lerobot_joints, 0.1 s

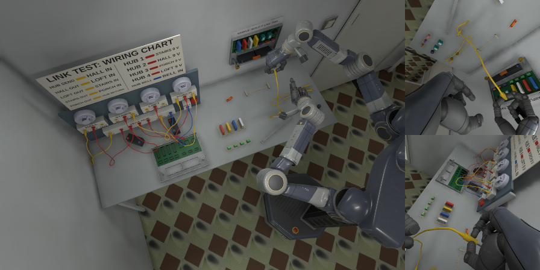R joints 20 105 -71 37 100 -91 -27, 634 -144 434, -14 -10 -98, 63 76 -17, 0, tips 18 35 106, 19 56 108, 7 45 63, -10 43 56, -22 42 51. L joints 20 105 -77 98 75 -52 -124, 531 -115 473, 76 -64 3, 14 22 97, 16, tips 15 -25 125, 15 -69 126, 7 -44 74, -10 -40 66, -21 -39 59. Torso joints 691. Base. Camera 411 607 1474, 25 -25 -93, -76 -65 -3
{"right_j1.pos": 19.9, "right_j2.pos": 105.5, "right_j3.pos": -70.9, "right_j4.pos": 37.5, "right_j5.pos": 100.1, "right_j6.pos": -90.8, "right_j7.pos": -26.7, "right_grip.pos": 0, "right_thumb_x.pos": 18.0, "right_thumb_y.pos": 35.1, "right_thumb_z.pos": 106.5, "right_index_x.pos": 18.9, "right_index_y.pos": 55.5, "right_index_z.pos": 107.9, "right_middle_x.pos": 6.5, "right_middle_y.pos": 45.4, "right_middle_z.pos": 62.5, "right_ring_x.pos": -10.0, "right_ring_y.pos": 43.4, "right_ring_z.pos": 55.6, "right_little_x.pos": -21.9, "right_little_y.pos": 42.0, "right_little_z.pos": 50.7, "left_j1.pos": 20.1, "left_j2.pos": 104.8, "left_j3.pos": -77.3, "left_j4.pos": 97.7, "left_j5.pos": 75.0, "left_j6.pos": -52.1, "left_j7.pos": -123.6, "left_grip.pos": 17, "left_thumb_x.pos": 14.9, "left_thumb_y.pos": -25.1, "left_thumb_z.pos": 124.6, "left_index_x.pos": 14.6, "left_index_y.pos": -68.7, "left_index_z.pos": 125.7, "left_middle_x.pos": 6.6, "left_middle_y.pos": -43.5, "left_middle_z.pos": 74.2, "left_ring_x.pos": -10.0, "left_ring_y.pos": -40.1, "left_ring_z.pos": 66.3, "left_little_x.pos": -21.4, "left_little_y.pos": -39.2, "left_little_z.pos": 59.5, "t1.pos": 691.0, "forward.pos": 0.0, "left.pos": 0.0, "turn_left.pos": 0.0}

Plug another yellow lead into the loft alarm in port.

{"right_j1.pos": 19.9, "right_j2.pos": 105.5, "right_j3.pos": -70.9, "right_j4.pos": 37.4, "right_j5.pos": 100.1, "right_j6.pos": -90.8, "right_j7.pos": -26.7, "right_grip.pos": 0, "right_thumb_x.pos": 18.9, "right_thumb_y.pos": 46.2, "right_thumb_z.pos": 102.2, "right_index_x.pos": 21.9, "right_index_y.pos": 41.6, "right_index_z.pos": 96.9, "right_middle_x.pos": 6.5, "right_middle_y.pos": 44.6, "right_middle_z.pos": 63.1, "right_ring_x.pos": -10.1, "right_ring_y.pos": 43.7, "right_ring_z.pos": 55.4, "right_little_x.pos": -21.5, "right_little_y.pos": 42.0, "right_little_z.pos": 50.7, "left_j1.pos": 19.7, "left_j2.pos": 99.4, "left_j3.pos": -80.5, "left_j4.pos": 95.3, "left_j5.pos": 68.6, "left_j6.pos": -45.4, "left_j7.pos": -125.9, "left_grip.pos": 17, "left_thumb_x.pos": 15.0, "left_thumb_y.pos": -24.8, "left_thumb_z.pos": 124.5, "left_index_x.pos": 14.5, "left_index_y.pos": -68.2, "left_index_z.pos": 125.6, "left_middle_x.pos": 6.5, "left_middle_y.pos": -42.7, "left_middle_z.pos": 73.8, "left_ring_x.pos": -10.1, "left_ring_y.pos": -40.0, "left_ring_z.pos": 65.6, "left_little_x.pos": -21.1, "left_little_y.pos": -38.7, "left_little_z.pos": 59.0, "t1.pos": 691.0, "forward.pos": -0.1, "left.pos": -0.1, "turn_left.pos": 0.0}
